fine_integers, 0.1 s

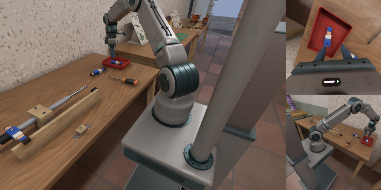R 604 -344 88, 1 0 -100, -59 81 -1, 50. Base. Camera -30 470 490, 35 -73 -59, -89 -45 3
60362,-34411,8831,-9704,29753,-62,4991,0,0,0

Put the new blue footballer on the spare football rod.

61107,-28666,9119,-13749,28110,-34,4991,1,0,2
